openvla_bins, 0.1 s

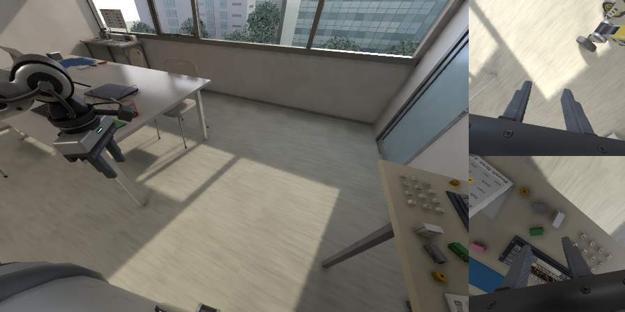R 630 117 331, 0 70 71, -43 -64 64, 44. L -304 24 397, 0 71 71, 11 70 -70, 44. Base. Head 14 45. Camera 557, 0 -71 -71

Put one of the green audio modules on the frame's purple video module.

128 128 128 128 128 128 102 128 128 128 128 128 128 102 130 128 128 128 128
